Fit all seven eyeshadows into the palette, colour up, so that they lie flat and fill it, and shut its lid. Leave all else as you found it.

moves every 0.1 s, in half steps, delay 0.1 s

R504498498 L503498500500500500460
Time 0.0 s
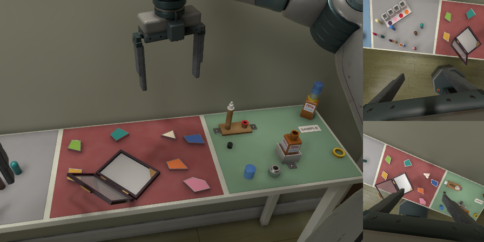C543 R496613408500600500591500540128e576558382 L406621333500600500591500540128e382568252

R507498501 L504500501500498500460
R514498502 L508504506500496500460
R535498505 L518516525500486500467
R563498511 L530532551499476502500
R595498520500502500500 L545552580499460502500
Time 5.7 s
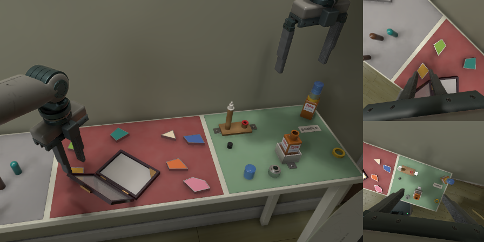C543 R582612428500600500594500535128e644569374 L431666385501600499557500582038e403580307

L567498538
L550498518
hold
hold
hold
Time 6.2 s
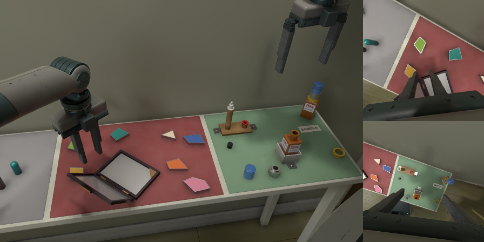C543 R583612428500600500594500535128e644569374 L441665392500600499570501572038e410581314

hold
L500498497500498500517
L494498492500490500500
L486498483500474500500
L471498466500444500500
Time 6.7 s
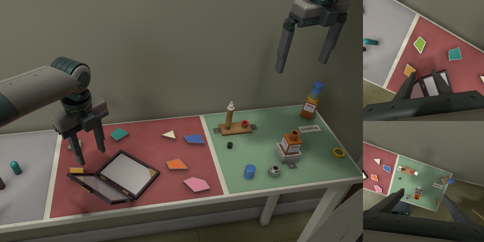C543 R582612428500600500594500535128e644569374 L441665392500600500569500573055e410581314

L457498451500418500500e467486459
L454498449500414500500e467484459
L463500456500426500500e473486464
L478506474500454500500e484496479
L489514485500476500500
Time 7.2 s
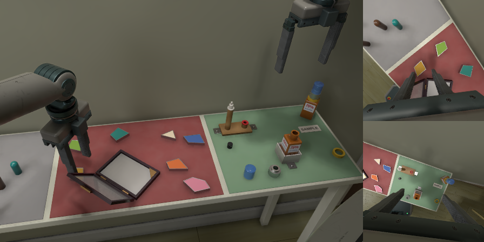C543 R582612428500600500594500535128e644569374 L435665385500600500534500594055e404578307

L495518493
L498518496
L500514497
hold
hold
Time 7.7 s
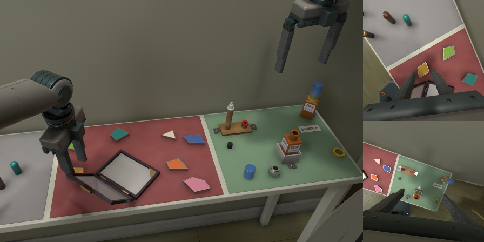C543 R582612428500600500594500535128e644569374 L433669383500600500519500598055e403579306

hold
hold
L500502497
L500506497
L500516497501502498500
L498524499
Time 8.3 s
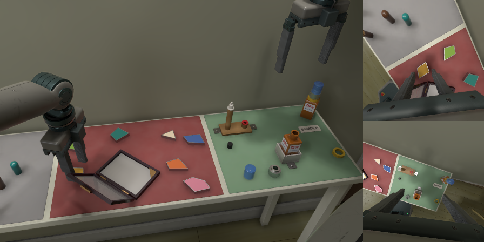C543 R582612428500600500594500535128e644569374 L433670383500600500519500598055e403579306

L498524499
L498520499500500500500
hold
hold
hold
